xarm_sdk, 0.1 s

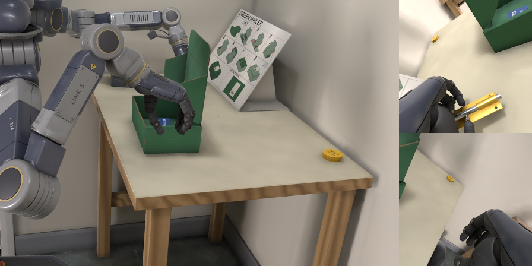R 410 -275 972, 17 3 -98, 97 15 17, 25, tips 15 27 124, 21 66 125, 4 66 125, -13 67 122, -28 69 109. L 528 363 846, 0 1 -100, -56 83 1, 16, tips 18 -25 107, 18 -67 108, 6 -45 63, -10 -41 57, -21 -41 52. Base. Camera 292 -1249 1389, 17 90 -40, 99 -14 9
right.set_servo_cartesian([410.1, -274.6, 972.2, 170.0, 0.0, 99.0])
right.set_gripper_position(218)
right.move_thumb(14.7, 26.7, 124.2)
right.move_index(21.1, 66.2, 125.2)
right.move_middle(3.7, 66.3, 125.4)
right.move_ring(-12.8, 66.7, 121.5)
right.move_little(-27.7, 69.0, 109.2)
left.set_servo_cartesian([527.7, 362.8, 846.1, 179.5, 0.2, -145.8])
left.set_gripper_position(144)
left.move_thumb(17.7, -24.6, 107.2)
left.move_index(17.7, -66.9, 107.7)
left.move_middle(6.3, -44.7, 62.7)
left.move_ring(-10.0, -41.4, 56.5)
left.move_little(-21.5, -40.6, 51.6)
base.move(0.0, 0.0, 0.0)

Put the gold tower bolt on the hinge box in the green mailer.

right.set_servo_cartesian([410.1, -274.6, 972.1, 170.0, 0.0, 99.1])
right.move_thumb(14.6, 26.3, 124.3)
right.move_ring(-12.8, 66.5, 121.4)
right.move_little(-27.7, 69.2, 109.2)
left.set_servo_cartesian([485.7, 342.6, 863.4, 180.1, -0.1, -131.8])
left.set_gripper_position(9)
left.move_thumb(18.0, -33.8, 103.4)
left.move_index(19.3, -56.5, 103.2)
left.move_middle(6.3, -45.0, 62.4)
left.move_ring(-10.0, -43.4, 55.6)
left.move_little(-21.5, -41.6, 50.6)
base.move(0.2, 0.0, 0.0)
